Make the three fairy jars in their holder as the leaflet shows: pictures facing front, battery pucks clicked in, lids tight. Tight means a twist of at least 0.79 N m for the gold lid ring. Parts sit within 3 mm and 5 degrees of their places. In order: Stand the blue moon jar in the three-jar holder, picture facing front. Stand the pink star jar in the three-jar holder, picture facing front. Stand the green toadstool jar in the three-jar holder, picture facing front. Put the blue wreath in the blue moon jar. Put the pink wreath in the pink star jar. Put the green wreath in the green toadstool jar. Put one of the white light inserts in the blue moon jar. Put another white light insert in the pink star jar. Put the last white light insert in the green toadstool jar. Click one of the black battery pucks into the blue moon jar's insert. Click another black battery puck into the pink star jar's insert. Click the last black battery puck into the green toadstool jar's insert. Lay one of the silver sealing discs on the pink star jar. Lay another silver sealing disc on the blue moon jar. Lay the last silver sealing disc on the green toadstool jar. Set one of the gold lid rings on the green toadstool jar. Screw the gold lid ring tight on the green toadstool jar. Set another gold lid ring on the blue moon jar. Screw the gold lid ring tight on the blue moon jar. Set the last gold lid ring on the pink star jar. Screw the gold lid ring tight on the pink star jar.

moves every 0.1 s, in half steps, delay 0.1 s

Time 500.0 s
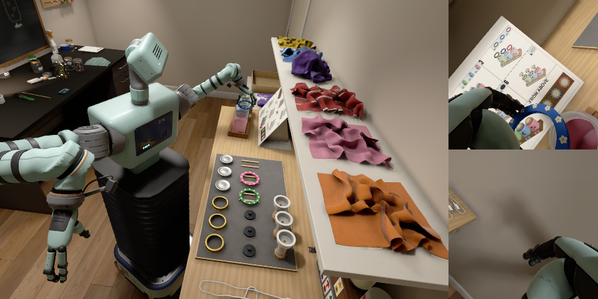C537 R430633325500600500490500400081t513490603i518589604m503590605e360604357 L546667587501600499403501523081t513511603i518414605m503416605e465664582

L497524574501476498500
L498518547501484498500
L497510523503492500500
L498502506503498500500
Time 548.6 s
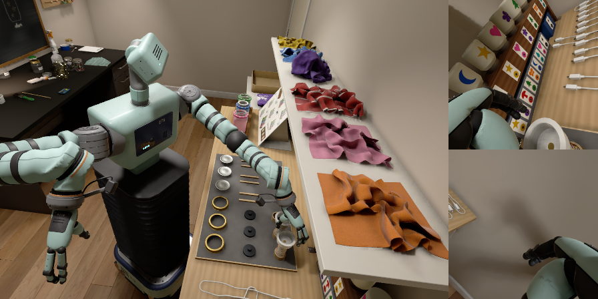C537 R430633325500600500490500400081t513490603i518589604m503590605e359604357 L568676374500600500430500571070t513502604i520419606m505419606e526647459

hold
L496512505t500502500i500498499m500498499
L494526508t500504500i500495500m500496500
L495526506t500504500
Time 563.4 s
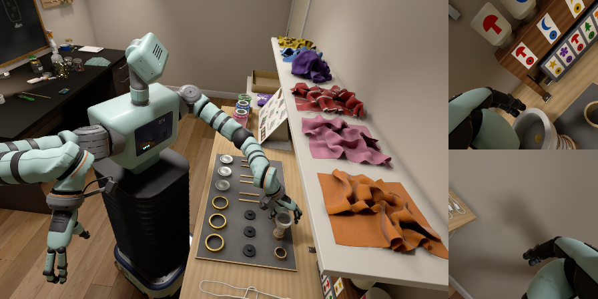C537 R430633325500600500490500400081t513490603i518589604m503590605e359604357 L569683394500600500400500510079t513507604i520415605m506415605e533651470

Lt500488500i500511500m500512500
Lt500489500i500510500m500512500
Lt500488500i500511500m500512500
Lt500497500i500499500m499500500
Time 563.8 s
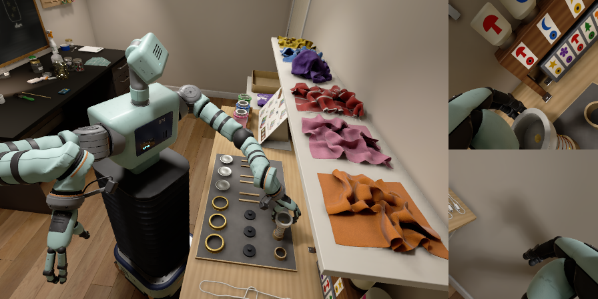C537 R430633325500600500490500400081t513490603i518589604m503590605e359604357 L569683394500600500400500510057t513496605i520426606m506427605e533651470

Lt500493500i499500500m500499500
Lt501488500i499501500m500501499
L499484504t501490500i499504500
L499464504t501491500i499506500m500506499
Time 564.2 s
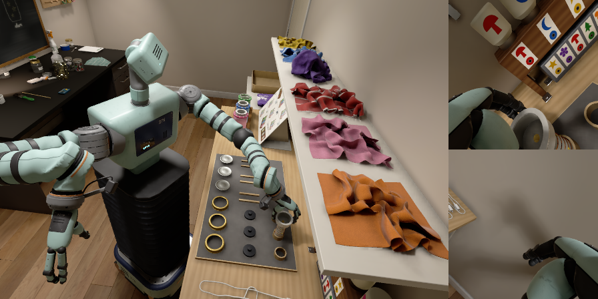C537 R430633325500600500490500400081t513490603i518589604m503590605e359604357 L569683394500600500400500510054t513493605i520426606m506427606e533651470

L500456513
L500460528500504500500
L503468558500506500500t500491500i500505500
L505474593500506500500
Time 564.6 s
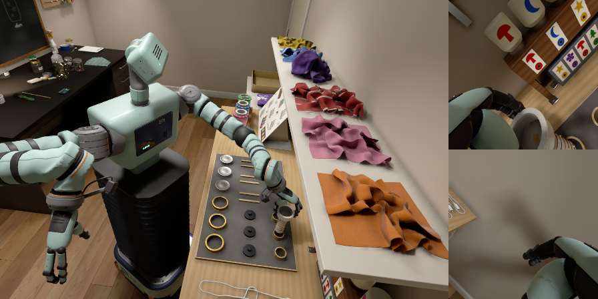C537 R430633325500600500490500400081t513490603i518589604m503590605e359604357 L569675397500600500401500511052t513493605i520427606m506428605e535649472

L505478616500506500500e536520603
L505480626
L505482629502502501500
L505484629502502501500
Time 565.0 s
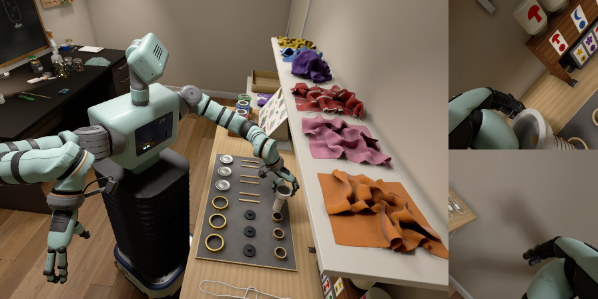C537 R430633325500600500490500400081t513490603i518589604m503590605e359604357 L570671420501600499401501515051t513492605i520428605m506428605e542653494

L502484629502502501500
L502484629
L502484629
L501484628502502501500e473486619
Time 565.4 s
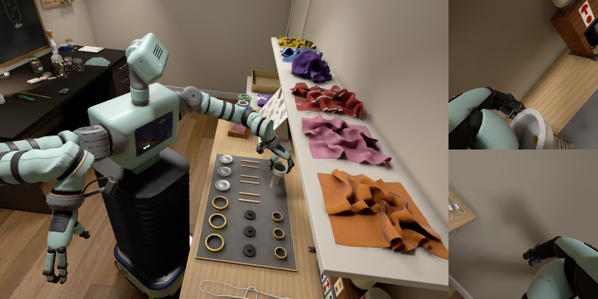C537 R430633325500600500490500400081t513490603i518589604m503590605e359604357 L571668448501600499401501517051t513492605i520428605m506428605e543652522

L498484628502500501500e460486619
L496484627e449480616
L496482627e439480610
L495482629503496500500e431490601
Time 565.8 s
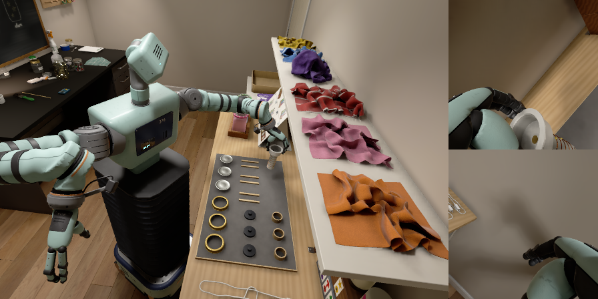C537 R430633325500600500490500400081t513490603i518589604m503590605e359604357 L571664475501600499401501517051t513492605i520428605m506428605e534649548

L494482627e426506584
L492480626502496501500e425524566
L491478628502494501500e426534551
L489480627503492500500e431536539
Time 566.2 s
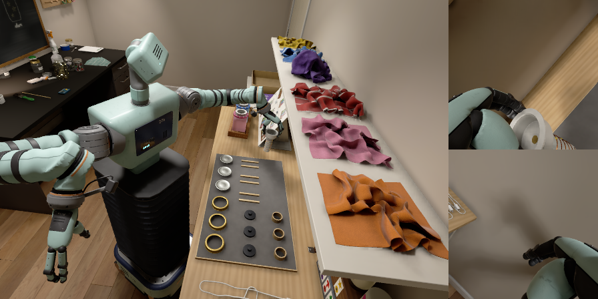C537 R430633325500600500490500400081t513490603i518589604m503590605e359604357 L569661503501600499401501515051t513492605i520428605m506428605e518651567

L488480625503490500500e437534532
L486478627502490501500t499491499m500505500e442528525
L485478628502490501500e445522521
L485478628503490500500e454514517
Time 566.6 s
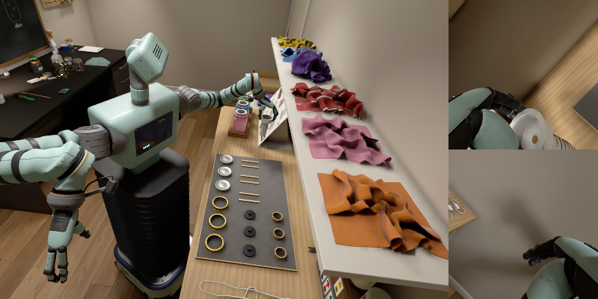C537 R430633325500600500490500400081t513490603i518589604m503590605e359604357 L567656530501600499400501509051t513492605i520428605m506428605e503659574

L484478627503490500500e460512515
L482478626502488501500e467506512
L479478626502488501500e474500510
L479480626502488501500e480498509
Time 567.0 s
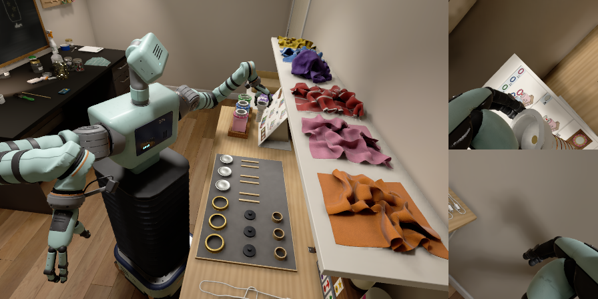C537 R430633325500600500490500400081t513490603i518589604m503590605e360604357 L564652558501600499400501502050t512491604i520428605m506428605e495662577

L478482628502486501500e485494509
L478482628502486501500t501492500e486486512
L476482627502486501500e485476516
L475484625503486500500
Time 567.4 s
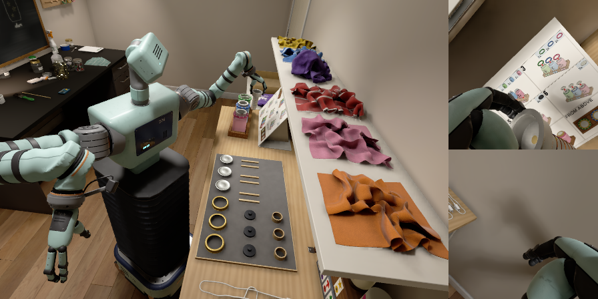C537 R430633325500600500490500400081t513490603i518589604m503590605e360604357 L559648586501600499400501493050t512491604i520428605m506428605e491660580

L476486627503486500500
L476490627502484501500
L476494621502484501500
L476500611502486501500
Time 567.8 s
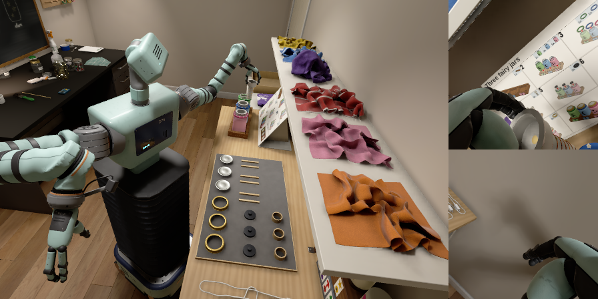C537 R430633325500600500490500400081t513490603i518589604m503590605e360604357 L554645613501600499401501483050t512491605i520428605m506428605e492654582

L480510586503490502500
L486524553504492501500
L492540527e502522494
L497558510
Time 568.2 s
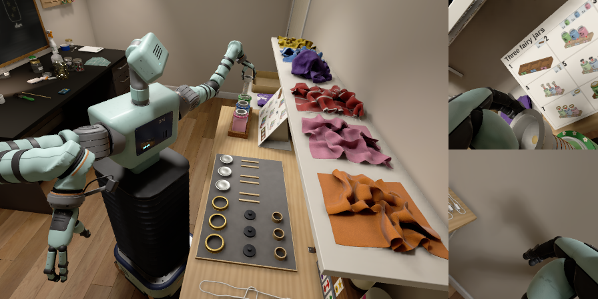C537 R430633326500600500490500400081t513490603i518589604m503590605e360604357 L550648632500600499403500476050t512491605i520428605m506428605e494648583

L499568502
L497568500
L497558500
L497546500
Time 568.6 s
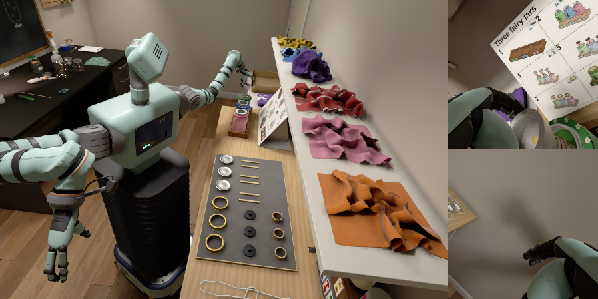C537 R430633325500600500490500400081t513490603i518589604m503590605e360604357 L550662633500600500403500475050t512491605i520428605m506428605e493658580

L498530499
hold
L498498499
hold
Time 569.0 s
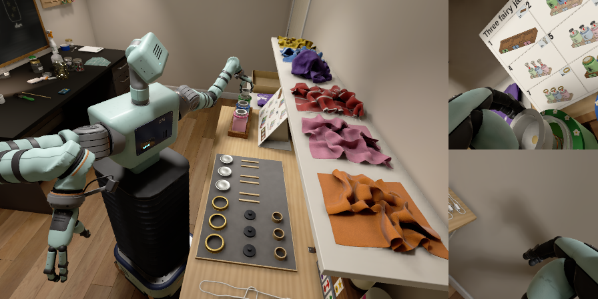C537 R430633326500600500490500400081t513490603i518589604m503590605e360604357 L550670633500600500403500475050t512491605i520428605m506428605e492662578

Lt502492499m500505499
hold
hold
L497496498
hold
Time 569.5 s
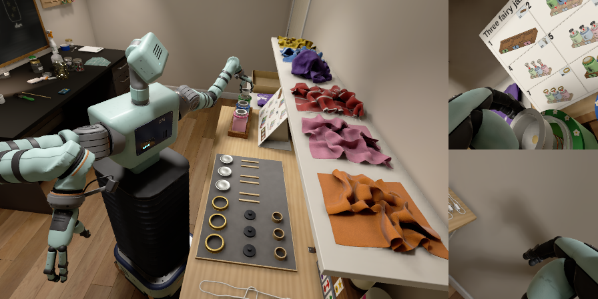C537 R430633325500600500490500400081t513490603i518589604m503590605e360604357 L550670633500600500403500475050t514491604i520428605m505429605e492662578

hold
L498496499t499492500
hold
hold
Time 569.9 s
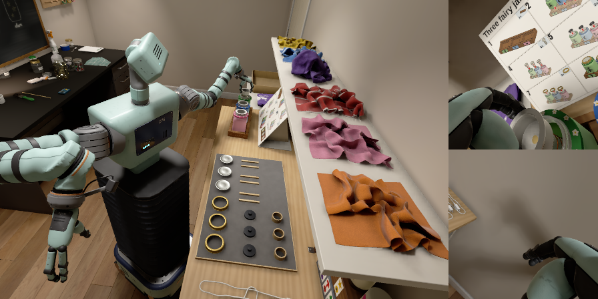C537 R430633325500600500490500400081t513490603i518589604m503590605e360604357 L550670633500600500403500475050t513492604i520428605m505429605e492662578

L499504494505500494500
L499510492509500489500
L498516493505500491500
L498516496501500496500
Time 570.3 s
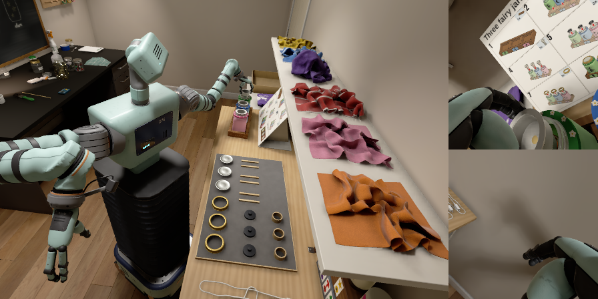C537 R430633325500600500490500400081t513490603i518589604m503590605e360604357 L550672632505600504403506475050t513492604i520429605m505429605e491666577

L498508499501500498500
hold
hold
hold
hold
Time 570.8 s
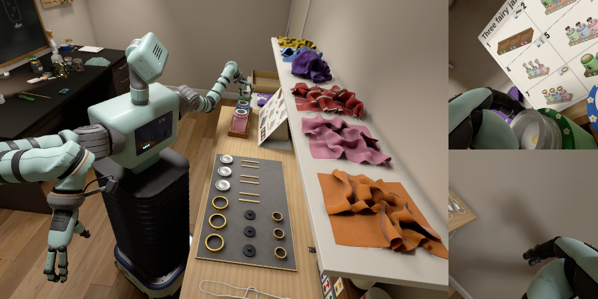C537 R430633325500600500490500400081t513490603i518589604m503590605e360604357 L550674632506600505403507475050t513492604i520429605m505429605e490669575

Le474494513
Le453486524
Le450480524
Le462482519
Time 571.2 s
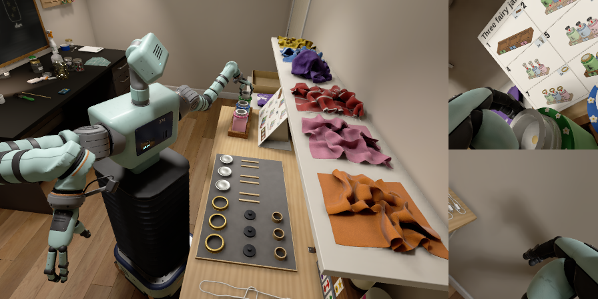C537 R430633325500600500490500400081t513490603i518589604m503590605e360604357 L550674632506600505403507475050t513492604i520429605m505429605e485667578

hold
hold
hold
hold
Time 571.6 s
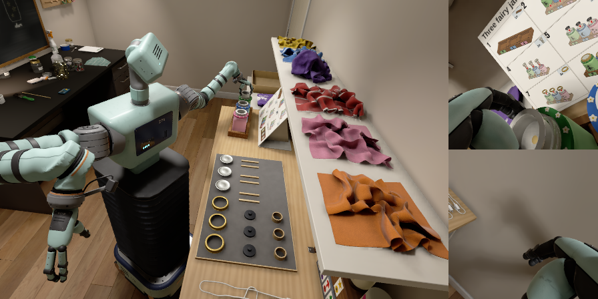C537 R430633325500600500490500400081t513490603i518589604m503590605e360604357 L550674632506600505403507475050t513492604i520428605m505429605e480665580

hold
L498498499t500496500i500502500m500502500
L498500499t499500500i500501500m500501500
L499502502t500501500i500499500m500499500
L498502503t500502500i500498500m500498500
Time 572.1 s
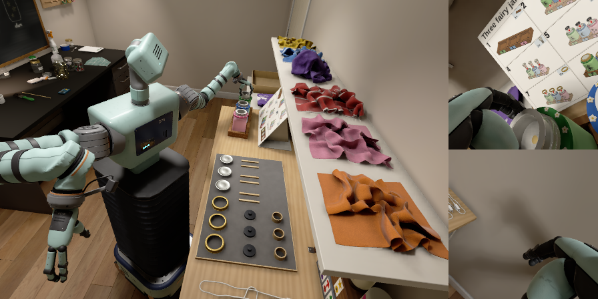C537 R430633325500600500490500400081t513490603i518589604m503590605e360604357 L550674632506600505403507475051t513492604i520428605m505428605e480665580

L498502503t500502500i500497500m500498500
L498504503t500503500i500497500m500497500
L498504503t500510500i500492500m500491500
Li500494500m500490500
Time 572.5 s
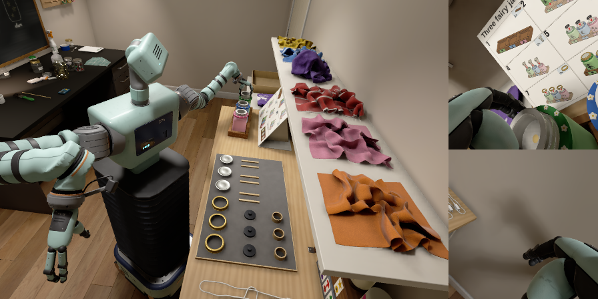C537 R430633325500600500490500400081t513490603i518589604m503590605e360604357 L550675632506600505403507475056t513495604i520425605m506426605e480666580

L500490503495502506500t500506500m500490500
L504476498490504513500t500501500m500495500
L506470477494508511500m500501500
L510472449499516504500m500503500
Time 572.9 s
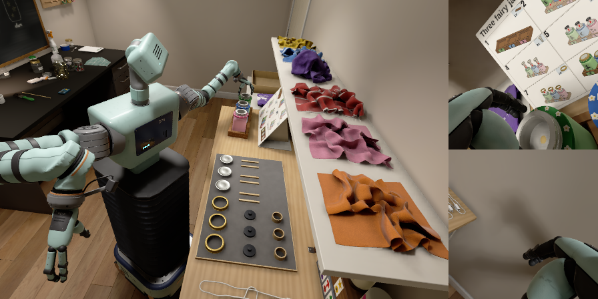C537 R430633326500600500490500400081t513490603i518589604m503590605e360604357 L550673632502600501403502476073t512503604i521419606m506416605e482662582

L518476420500518500500
L523482396500518500500
L525490385499516502500
L525496382497514500500e493522489
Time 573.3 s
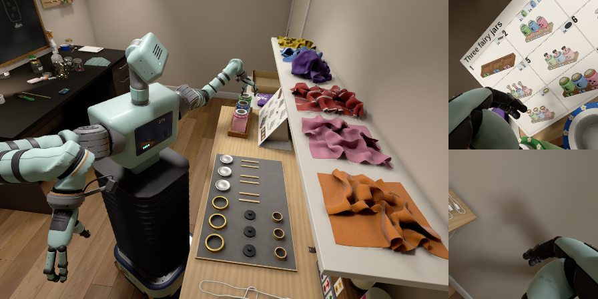C537 R430633325500600500490500400081t513490603i518589604m503590605e360604357 L554669616500600501401500488071t512503604i520419605m506418605e480663581

L523500381497514500500e499520489
L523504381497514500500e502514491
L520506381497512500500e506512492
L519508380497512500500e512510491
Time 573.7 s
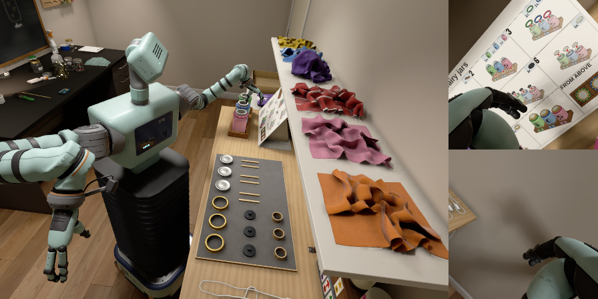C537 R430633325500600500490500400081t513490603i518589604m503590605e360604357 L560669590499600501400499498071t512503604i520419605m506418605e479667579

L517510381497512500500e516508492
L516512380497512500500e522506492
L513514380497510500500e526506490
L510514381497510500500e531508486
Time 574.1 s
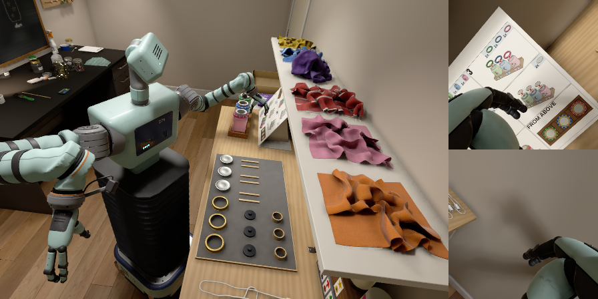C537 R430633325500600500490500400081t513490603i518589604m503590605e360604357 L564672564498600501400498507071t512503604i520419605m506419605e483669578

L509516379498510499500
L506518380498510499500
L503518380497510500500e548500482
L500518380497508500500e553502475
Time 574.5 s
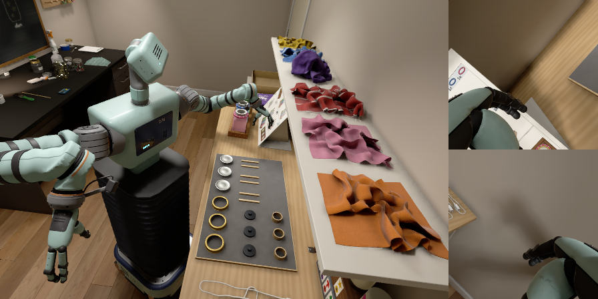C537 R430633325500600500490500400081t513490603i518589604m503590605e360604357 L566676538498600501401498514071t512503604i520419605m506419605e491669575

L499518382498508499500e557498473
L495518381498508499500e560500466
L489518382497506498500e563504456
L488516383497506498500e565504450
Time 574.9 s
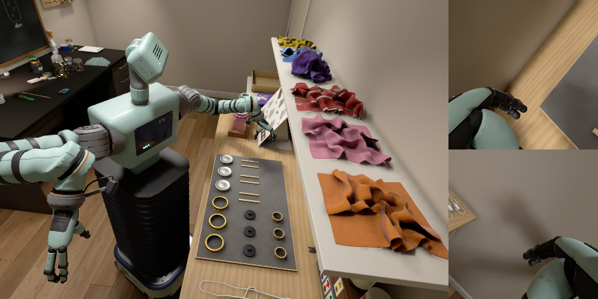C537 R430633325500600500490500400081t513490603i518589604m503590605e360604357 L566682511498600502402498519071t512503604i520419605m506419605e503669569

L485518381497506500500e566508440
L482518381497506500500e564514426
L479516384e557522415
L475516383497504498500e547528405
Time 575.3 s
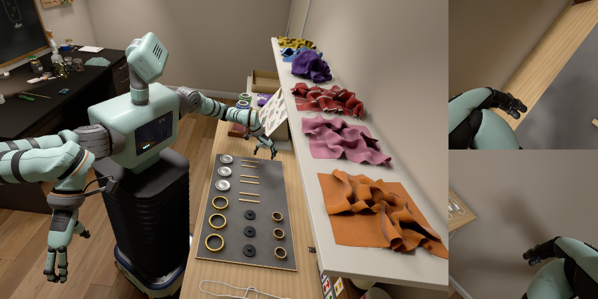C537 R430633325500600500490500400081t513490603i518589604m503590605e359604357 L563686486498600501403498523071t512503604i520419605m506419605e518670556

L473514382e538530397
L471514382e529530393
L468516386497504500500e520528391
L465514386
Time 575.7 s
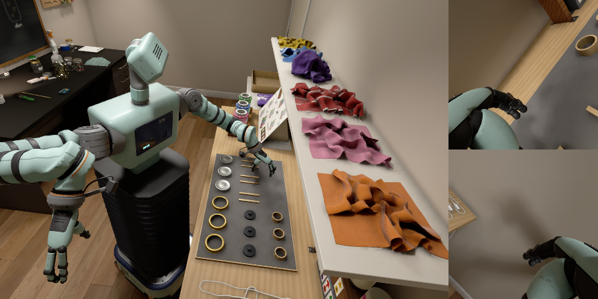C537 R430633325500600500490500400081t513490603i518589604m503590605e359604357 L558691460499600501403499525071t512503604i520419605m506419605e527676533

L464514387498502499500
L462514391
L461512395
L463512402
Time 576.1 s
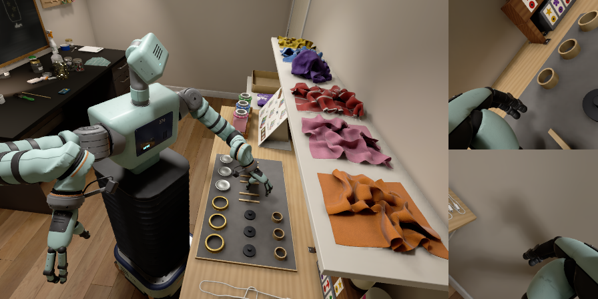C537 R430633325500600500490500400081t513490603i518589604m503590605e359604357 L550695434500600501403499526071t512503604i520419605m506419605e528681509

L470508425
L480504454
L491500480
hold
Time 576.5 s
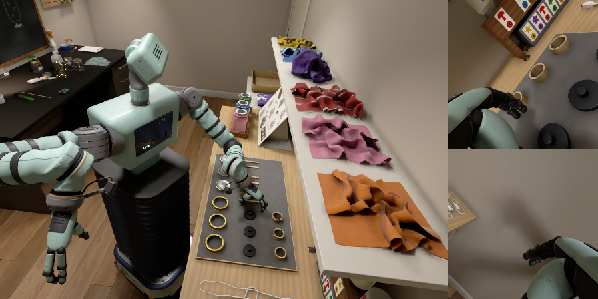C537 R430633325500600500490500400081t513490603i518589604m503590605e359604357 L544697417500600501403500526071t512503604i520419605m506419605e525681493

L500498503
hold
L500500503t500497500i499502500m500503500
L499514504t500491500i499508500m500509500
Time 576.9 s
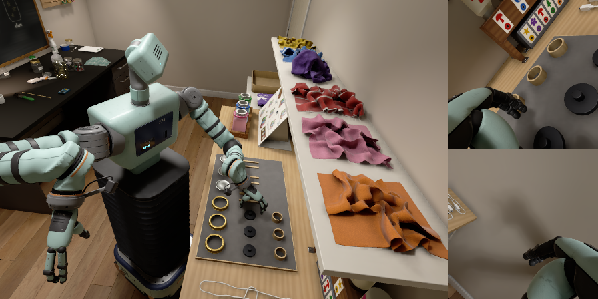C537 R430633325500600500490500400081t513490603i518589604m503590605e359604357 L544697416500600500404500526071t512503604i520419605m506419605e525681492

L498528506t500488500i500511500m500513500
L496530505t500488500i500511500m500512500
L498524503t500489500i500511500m500512500e504498511
L500514503t500489500i500512500m500511500
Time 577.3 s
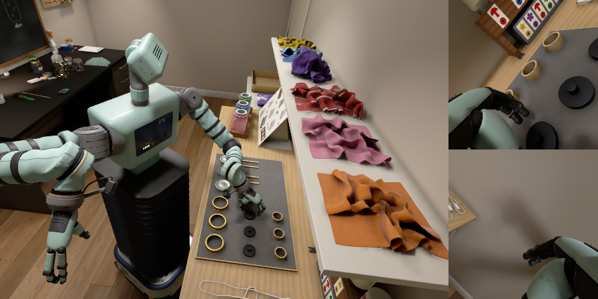C537 R430633325500600500490500400081t513490603i518589604m503590605e359604357 L544703417500600500404500526050t513492605i520429606m506430605e524682494

Lt500496500i500502500m500502500
Lt502481496i499509498m499509498
Lt500499500i500503500m500503500
Lt500495499i500504499m500503499
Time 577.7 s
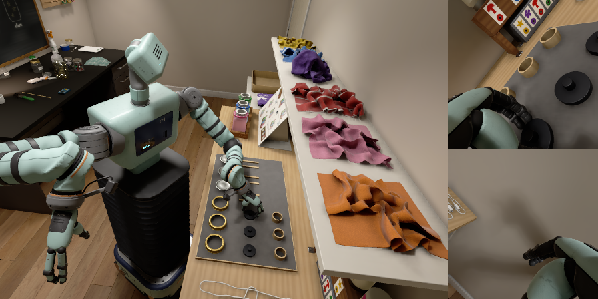C537 R430633325500600500490500400081t513490603i518589604m503590605e359604357 L544705417500600500404500526031t513482604i520438605m505438605e525681495

Lt501483494i499511497m500510497
L499498504t500502501i500499500m500499501
Li501497501
Lt499512503m500494502
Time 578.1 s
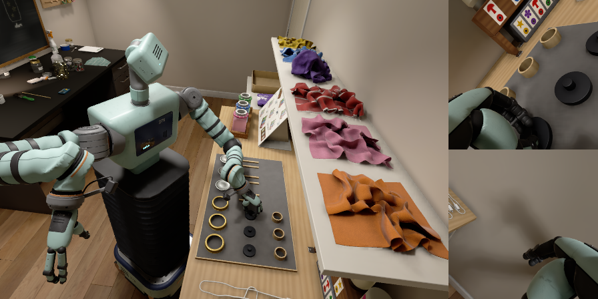C537 R430633325500600500490500400081t513490603i518589604m503590605e359604357 L544705417500600500404500526010t514469602i519447603m505447603e525681495

hold
Lt500502500m500499500
hold
Lt500494500i500505500m500505500
hold
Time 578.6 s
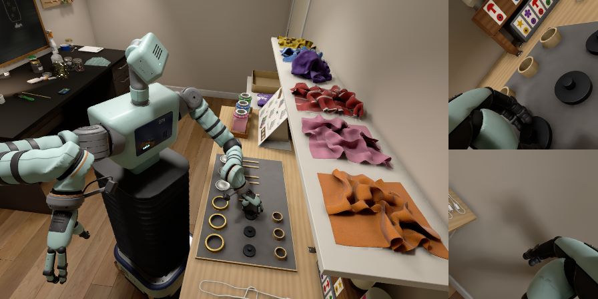C537 R430633325500600500490500400081t513490603i518589604m503590605e359604357 L544705417500600500404500526027t513480604i520441605m505441605e525681495

Lm500505500
Lt500496500i500505500m500505500
Lt500496500i500505500m500505500
Lt500496500i500505500m500505500
